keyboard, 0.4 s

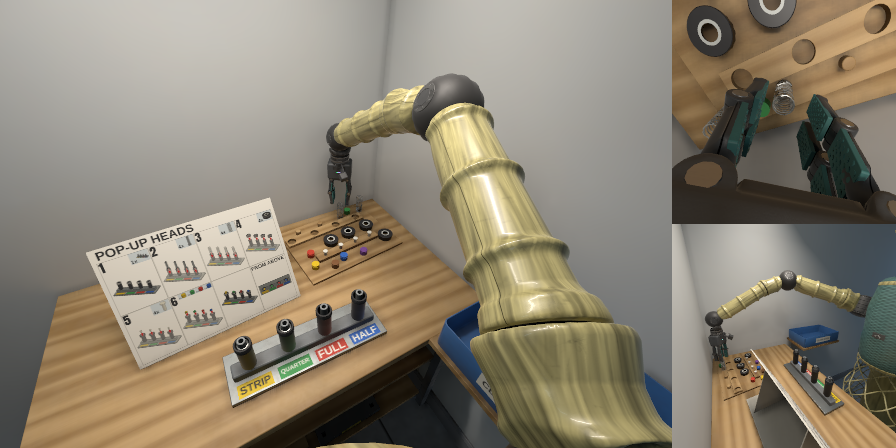R 15 605 913, 1 100 0, -99 1 14, 42. Base. Camera 713, 0 63 78, 100 0 0

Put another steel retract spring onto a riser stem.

> d1 f15
